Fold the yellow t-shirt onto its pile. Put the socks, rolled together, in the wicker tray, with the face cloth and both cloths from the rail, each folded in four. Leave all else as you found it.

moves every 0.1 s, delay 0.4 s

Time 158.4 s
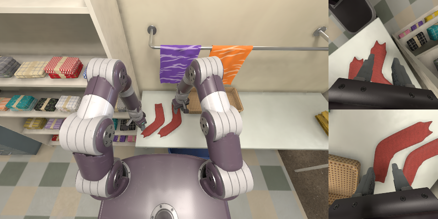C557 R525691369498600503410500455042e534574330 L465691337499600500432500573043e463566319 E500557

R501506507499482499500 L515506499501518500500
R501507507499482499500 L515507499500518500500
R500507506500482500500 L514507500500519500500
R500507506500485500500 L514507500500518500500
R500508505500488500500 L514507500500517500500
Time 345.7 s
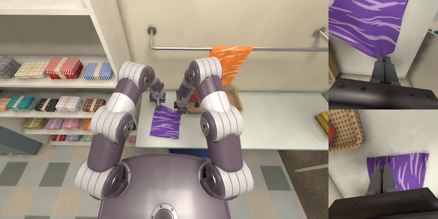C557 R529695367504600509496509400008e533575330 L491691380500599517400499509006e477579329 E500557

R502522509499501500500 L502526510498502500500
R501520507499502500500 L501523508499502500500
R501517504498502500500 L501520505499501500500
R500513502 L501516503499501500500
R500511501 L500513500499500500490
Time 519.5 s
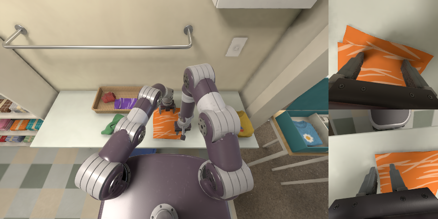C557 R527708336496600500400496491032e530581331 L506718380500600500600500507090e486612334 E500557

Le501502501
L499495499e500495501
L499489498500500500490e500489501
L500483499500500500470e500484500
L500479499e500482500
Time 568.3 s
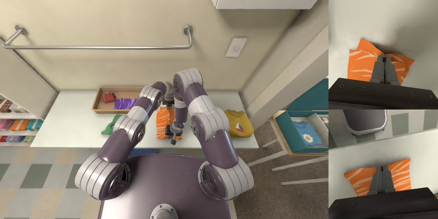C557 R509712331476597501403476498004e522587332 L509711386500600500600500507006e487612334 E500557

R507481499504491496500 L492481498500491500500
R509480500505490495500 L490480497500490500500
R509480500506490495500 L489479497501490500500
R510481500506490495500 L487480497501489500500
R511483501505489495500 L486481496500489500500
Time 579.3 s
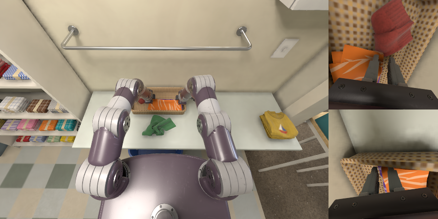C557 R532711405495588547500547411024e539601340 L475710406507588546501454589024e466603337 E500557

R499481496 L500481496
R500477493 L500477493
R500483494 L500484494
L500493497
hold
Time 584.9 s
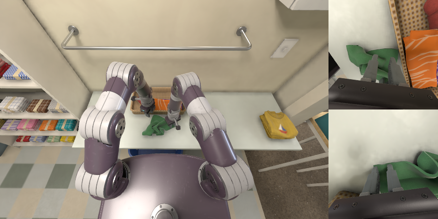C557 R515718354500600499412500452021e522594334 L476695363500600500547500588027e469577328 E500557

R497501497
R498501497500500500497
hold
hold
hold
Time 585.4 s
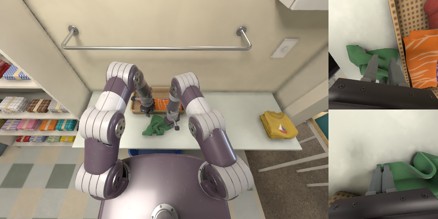C557 R514718353500600500412500452006e521593334 L476695363500600500547500588027e469577328 E500557

R499499498
R499497498500500500504
R500495498
R500492498
R500488497 L500499499
R500485496
R501489497
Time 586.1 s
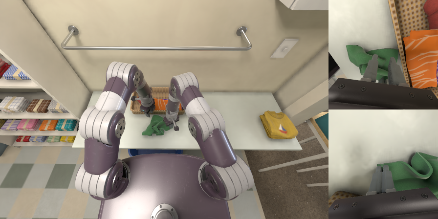C557 R513718352500600500412500452005e520593333 L476695363500600500547500588027e469577328 E500557

hold
hold
hold
hold
hold
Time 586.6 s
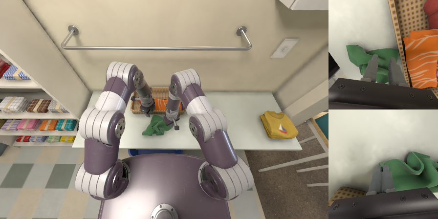C557 R513712351500600500412500452005e520588332 L475695363500600500547500588027e469577328 E500557

hold
R500500499
L500499499
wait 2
R506497495500497500500
R511495491500493500500
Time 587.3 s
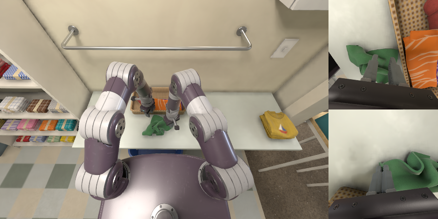C557 R513713351500600500412500452005e520588332 L475695363500600500547500588027e469577328 E500557

R513495488500492500500
R513496488500492500500
R513496489500492500500
R513496489500492500500
R513497489500492500500
R512498490500493500500
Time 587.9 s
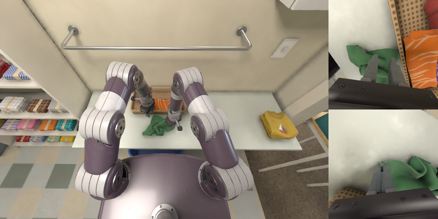C557 R516711348500600500416500446005e522586332 L475695363500600500547500588027e469577328 E500557

R512499491500493500500
R512499491499492500500
R512500491500492500500
R511500491500492500500
R511500491500492500500
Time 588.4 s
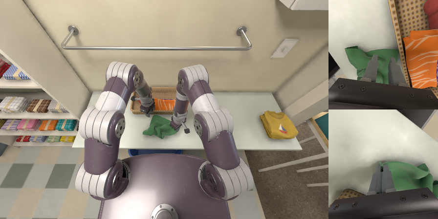C557 R523710343500600500424500434004e526583332 L475695363500600500547500588027e469577328 E500557

R511499491500493500500
R510500492500493500500
R510500493500492500500
R510500493500492500500
R509501493500493500500
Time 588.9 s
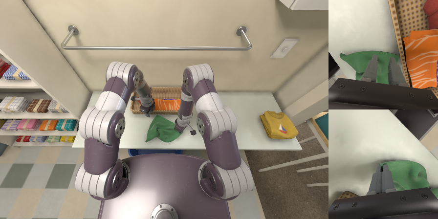C557 R529710339500600500435500424004e531583333 L475695363500600500547500588027e469577328 E500557

R506501495500495499500
hold
R500499499
hold
L502499499
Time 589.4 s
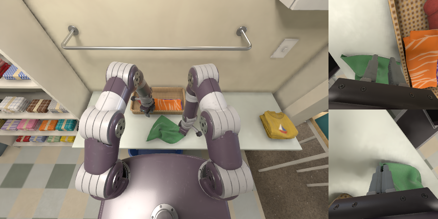C557 R535711335500600500445500416004e535583334 L475695363500600500547500588027e469577328 E500557

R504499497500498501500 L510501499500501500500
R508498495500495501500 L519503498
R511498494500493500500 L524504497500501500500
R511499494500493500500 L525505497
R510499494500493500500 L524505497500502500500
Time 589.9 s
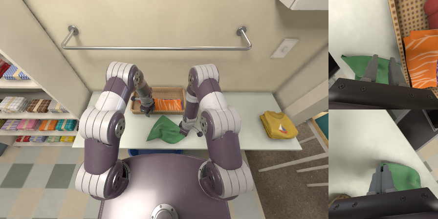C557 R535711335501600500447500415004e535583334 L476695363500600500547500588027e469577328 E500557

R510499495500493500500 L523505497
R510498495500494499500 L522506497500501499500
R509498495500494499500 L523506498500501499500
R509499494500494500500 L522506497
R509499494500494500500 L522506497500502499500
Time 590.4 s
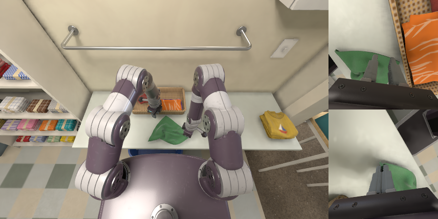C557 R540710332500600500456500410004e540583334 L487697362499600500549501587027e476580328 E500557

R510499494500494500500 L522508495
R509499495500494500500 L521508495501502500500
R509499495500494500500 L521509495
R508499496500495500500 L519508496500501499500
R505499497500497500500 L512505497500501499500
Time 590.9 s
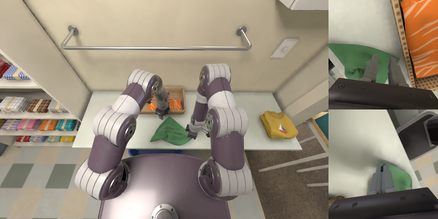C557 R546710330500600500467500406004e545583334 L499701361500600499551501586027e484585327 E500557

hold
hold
hold
hold
hold
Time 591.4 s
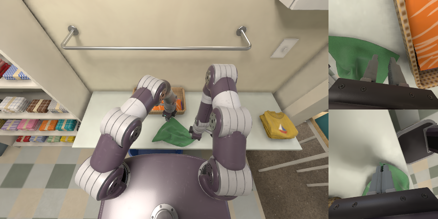C557 R550710328500600500475499403004e550583334 L509706359500600500553501585027e490590326 E500557

L510509507500508500500
L520519513500515500500
L516522509500518500500
L507519502501516500500
L501515499501510500500
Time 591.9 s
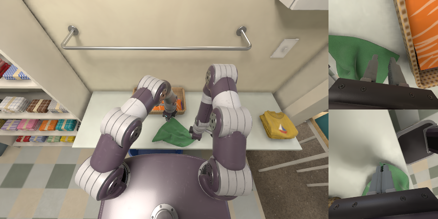C557 R550710328500600499475499403004e550583334 L509706359500600500553500585027e491590326 E500557

L499511498
L499507499
L499506499
L499504500
hold
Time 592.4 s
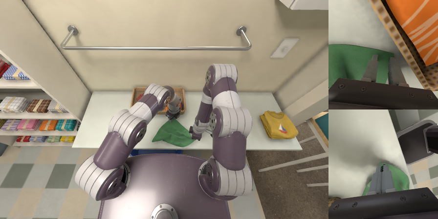C557 R550710328500600499475499403004e550583334 L515716363499600500573501568027e494602327 E500557

L499502499
L499502499500500499494
L498501498
L497501497500500500494
L496502496
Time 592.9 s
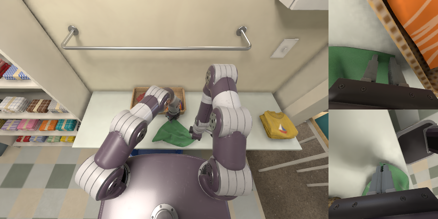C557 R550710328500600499475499403004e550583334 L515718363499600500573500568027e494605327 E500557

L496502496500500500494
L496502495
L496502495499500500497
L495502495
L495502496500500501497
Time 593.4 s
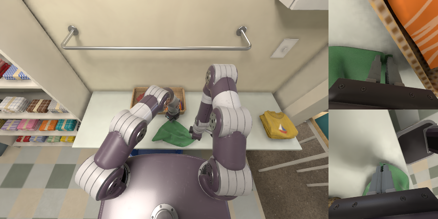C557 R550710328500600499475499403004e550583334 L515718363500600500573500568016e494604327 E500557

L496502496
L497502496
hold
hold
L498500497499500500504
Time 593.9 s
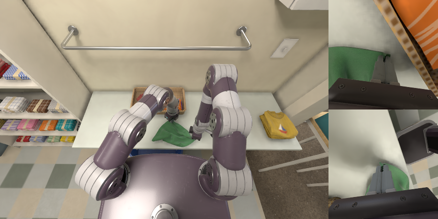C557 R550710328500600499475499403004e550583334 L513718362500600500573500568004e493603327 E500557

L498498497
L498495498
L499492498
L499488497
L499485496
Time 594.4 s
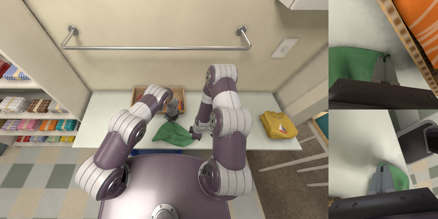C557 R550710328500600499475499403004e550583334 L513718361500600500574500568004e493603327 E500557

L500489497
hold
L499499499
hold
R499498499 L499498499500499500500
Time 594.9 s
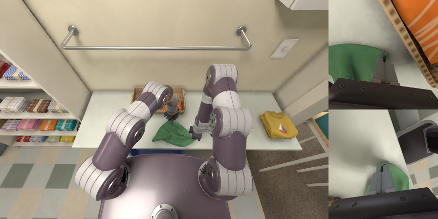C557 R550710328500600499475499403004e550583334 L513713360500600500574500568004e493598326 E500557

R499493500500501500500 L498490498500497500500
R499487500500502500500 L496482498500494500500
R498482501500502500500 L494477498500493500500
R497480502500503500500 L493475497500493500500
R497479503500503500500 L492474498500493500500
R497478504500502499500 L490473498500492500500
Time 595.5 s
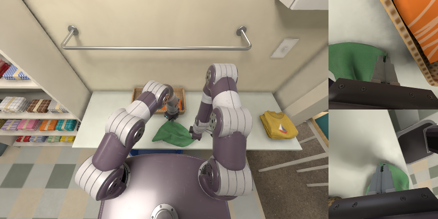C557 R550709328500600499474499403004e550582334 L512711360500600500572500569004e493596326 E500557

R496475506501500499500 L488472498500491500500
R494471508501498500500 L486469497501489500500
R493468510501497500500 L484466497501488499500
R492466511501496500500 L482465498501488499500
R490464514502496500500 L480464498501488499500
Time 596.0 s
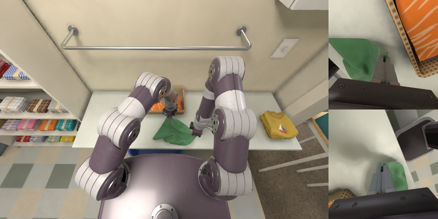C557 R549699330500600500470500405004e549571329 L509698359500600500563500578004e489584324 E500557

R489465515502496500500 L479465498501488500500
R489467516501496500500 L479468499501488500500
R489470517502496500500 L481470499501488499500
R490474517503495500500 L482473500502489499500
R490477518504495500500 L483476502503491499500
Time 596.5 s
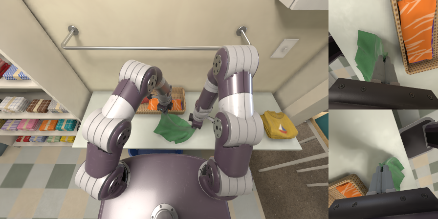C557 R545681336500600503474503403004e546556319 L501681358502600503545496589004e482568318 E500557

R490478519504494500500 L484478503504491499500
R489479519504494501500 L485478504504491498500
R488480520504494501500 L485479505504491498500
R488481521505494500500 L485481506503492499500
R489482521505494500500 L486483507503492499500
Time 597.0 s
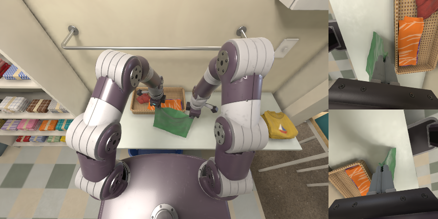C557 R540666346499600507482507402004e543547309 L491666359503600507527492596004e473556312 E500557

R488483522505495500500 L486484508504491498500
R488486523505495500500 L486485508505491498500
R488488522504494501500 L488487508504492499500
R492493513503496501500 L492492505502495499500
R498497504 L497497502501498500500
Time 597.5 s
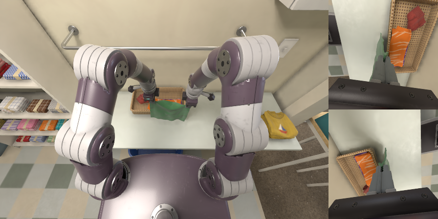C557 R534656357498599515493514401004e542544306 L483656362504599514511485598004e468549306 E500557

L500499499
hold
hold
R500506504 L499506504
R500512508 L499513509
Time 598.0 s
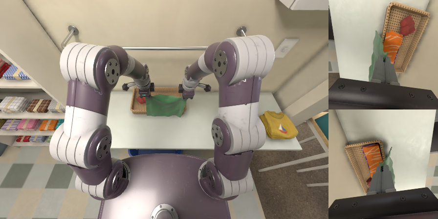C557 R530652365496598520499520402004e541544306 L478651365505598520500480598004e465547304 E500557

R501514509 L499515510
R502513507 L499514507
R502513503 L498513503
R501512500 L499512500
R500511497500499499500 L499512497500500500500
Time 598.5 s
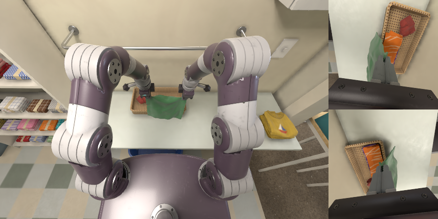C557 R530654368496598520499520402004e540546309 L478654367504598520500480598004e465549307 E500557

R500511495499499499500 L499512495499500500500
R501511493498500499500 L499512493498500501500
R501511491498500500500 L499511490498500501500
R500510488498500500500 L500510488498499500500
R500509486498500500500 L500508486498499500500
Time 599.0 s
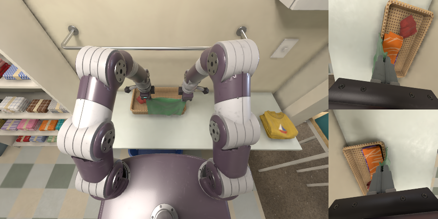C557 R530661369496598520500520402004e540551314 L478661369504598520500480598004e465554311 E500557

R500508484498500499500 L500508484497500500500
R500508483497500499500 L500509483497500500500
R499510482 L500511483497500501500
R499512482497500500500 L500512482
R500513482497500500500 L500513481498500500500
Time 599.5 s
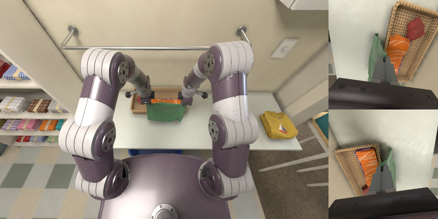C557 R531667364497599516500516401004e539553316 L477667364503599516500484599004e466556313 E500557

R500515480497499500500 L500514481497500500500
R500517479497499500500 L499517479496499501500
R500517478497500499500 L499519478497499501500
R500518477497500499500 L500519477497500500500
R500519477497500500500 L500519477496500500500
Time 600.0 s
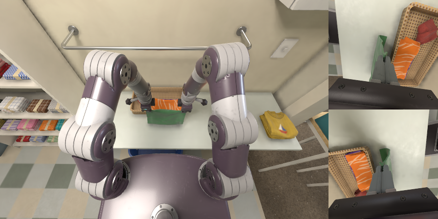C557 R530674356498599511499511401004e538554317 L478674355503599512501488599004e467557313 E500557

R500518476497500500500 L500518477497500501500
R499517477497500499500 L500518477497500501500
R499516477497500499500 L500516477
R500516478497500500500 L500516478498500500500
R500514482498500500500 L500514482497500501500
